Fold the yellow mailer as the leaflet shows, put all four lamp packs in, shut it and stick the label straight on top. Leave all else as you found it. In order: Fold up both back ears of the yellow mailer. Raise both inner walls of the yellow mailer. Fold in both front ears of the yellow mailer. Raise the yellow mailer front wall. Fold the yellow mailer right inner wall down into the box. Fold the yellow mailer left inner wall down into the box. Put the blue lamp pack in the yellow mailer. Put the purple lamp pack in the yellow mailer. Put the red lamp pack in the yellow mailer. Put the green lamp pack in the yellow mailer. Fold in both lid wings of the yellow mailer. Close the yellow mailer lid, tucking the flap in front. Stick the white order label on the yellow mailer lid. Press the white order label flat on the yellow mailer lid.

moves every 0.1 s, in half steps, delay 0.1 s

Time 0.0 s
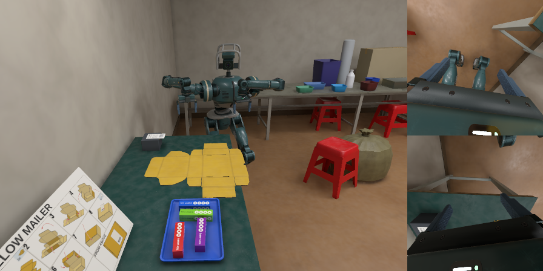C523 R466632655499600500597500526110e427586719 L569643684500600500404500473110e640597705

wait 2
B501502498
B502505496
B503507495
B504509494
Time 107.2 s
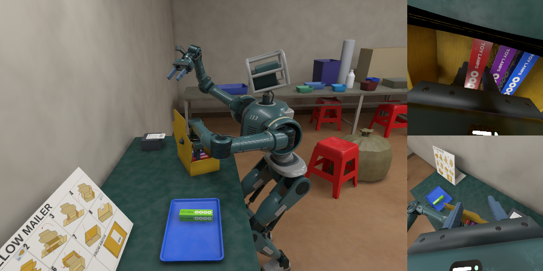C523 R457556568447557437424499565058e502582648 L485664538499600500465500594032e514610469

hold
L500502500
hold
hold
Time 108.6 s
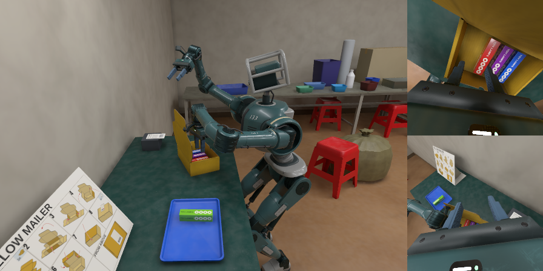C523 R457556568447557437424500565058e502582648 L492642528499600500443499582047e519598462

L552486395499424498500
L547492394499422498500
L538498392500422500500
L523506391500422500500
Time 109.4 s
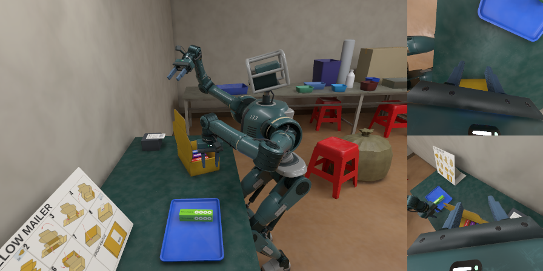C523 R457556568447557437424500565058e502582648 L503642481500600501402500481047e552600428

L467520397497426499500
L468514399500422500500
L471510399500422500500
L473510403498422501500
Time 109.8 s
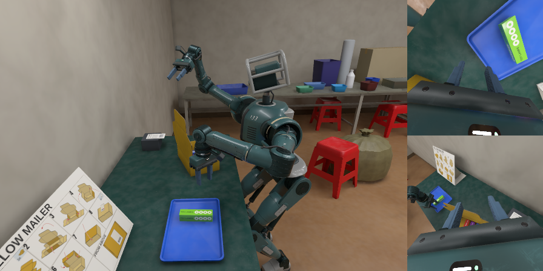C523 R457556568447557437424499565058e502582648 L496646458500600501428501430047e560603424

L472512405498422501500
L473512414498430501500
L477510426498442501500
L483508449498460501500
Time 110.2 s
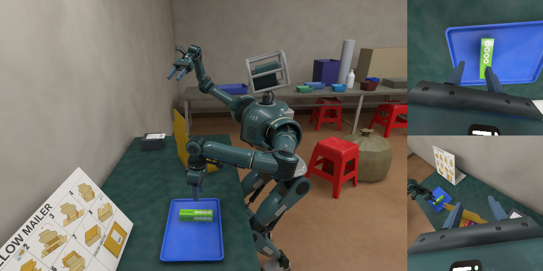C523 R457556568447557437424499565058e502582648 L490648436500600500481500402047e562605423

L489506469500476500500e498496501
L493504483500488500500e498494501
L497502492498494501500
hold
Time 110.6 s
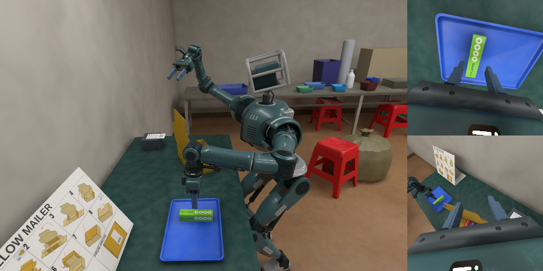C523 R457556568447557437424499565058e502582648 L488649432500600500493500400047e562605423

hold
hold
L499526503
L498550504500498500500
L498558501
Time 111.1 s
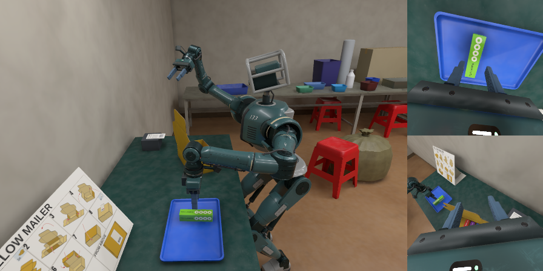C523 R457556568447557437424499565058e502582648 L488653432500600500494499400047e562606423

L498548501
L498538501
L500530500
L500520500
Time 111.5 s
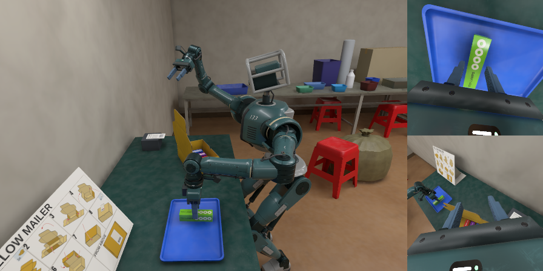C523 R457556568447557437424499565058e502582648 L488663432500600500495500400047e562609423

L500512500
L500506500
hold
hold
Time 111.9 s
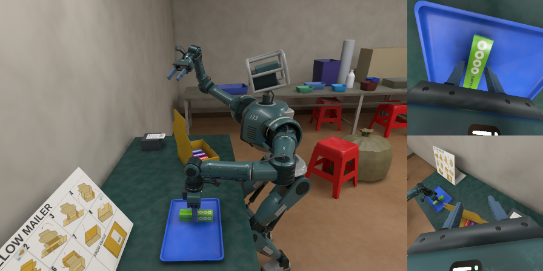C523 R457556568447557437424499565058e502582648 L488665432500600500495499400047e562610423

L500500500500500500497
hold
L500502500500500500497
hold
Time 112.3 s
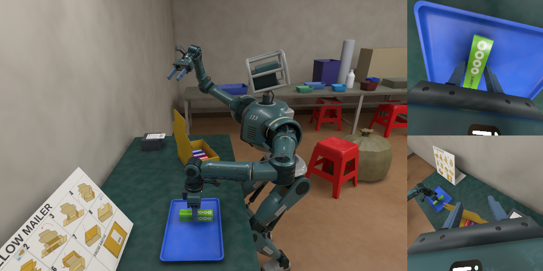C523 R457556568447557437424499565058e502582648 L488666432500600499495499400041e562610423

L500500500500500500497
hold
L500500500500500500497
hold
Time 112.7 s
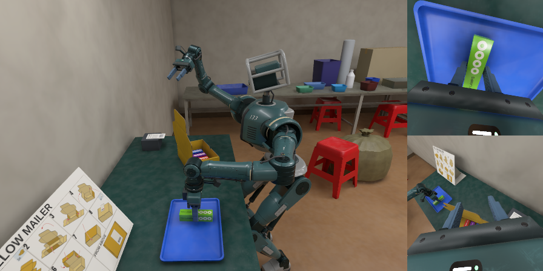C523 R457556568447557437424499565058e502582648 L488666432500600500495499400035e562610423

L500500500500500500497
hold
L500500500500500500497
hold
L500500500500500500497
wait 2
L504454509500506500500
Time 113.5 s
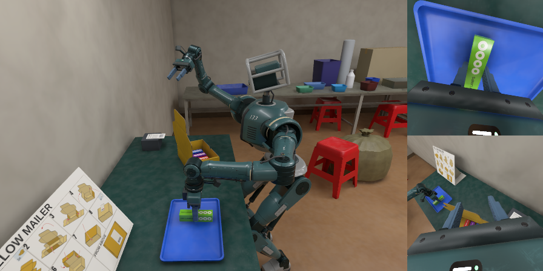C523 R457556568447557437424499565058e502582648 L488666432500600500495500400032e562610423

L507410522500514500500
L516410545500530500500
L524440568500546500500
L533466591500562500500e501482502
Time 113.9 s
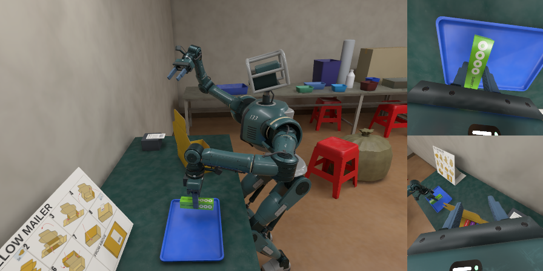C523 R457556568447557437424499565058e502582648 L490652437499600500483500402032e563606423

L538482607499574498500
L540492613501580497500
L535494609502580499500
L530492605502582499500
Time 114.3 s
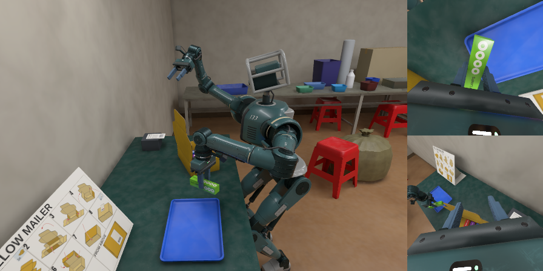C523 R457556568447557437424499565058e502582648 L497647459500600499435499424032e562603423

L527490605502584499500
L523486605500584500500e449478527
L521478609500586500500
L516472613502584499500
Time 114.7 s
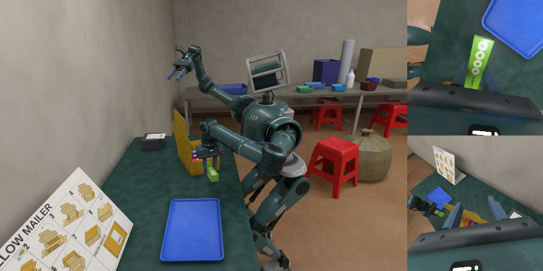C523 R457556567447557437424499565058e502582648 L503644482499600499403499477032e553601428

L512470618502582499500
L507474618500582500500
L501480615500584500500
L482492599502580499500e432492578
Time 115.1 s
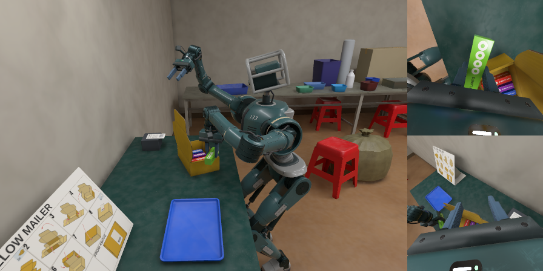C523 R457556568447557437424499565058e502582648 L506638508499600499409499540032e535596441

L462504583502578499500e441502574
L446516556500570500500e455514559
L438520530500556500500e469520543
L447516511500540500500e483518521
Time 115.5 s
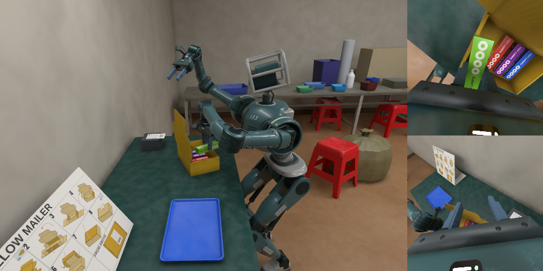C523 R457556568447557437424500565058e502582648 L497639527500600499450501587032e521597459

L464508500501524502500e494508506
L481504496501512502500
L491500497
hold
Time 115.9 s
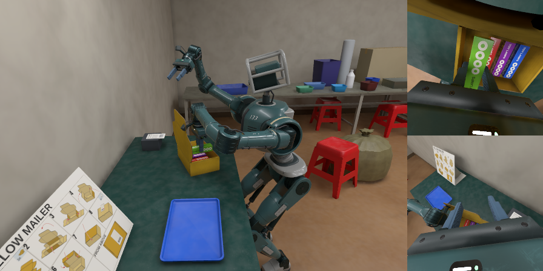C523 R457556568447557437424499565058e502582648 L490641527500600500465500594032e520598460

hold
L499500498
hold
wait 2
L500532500
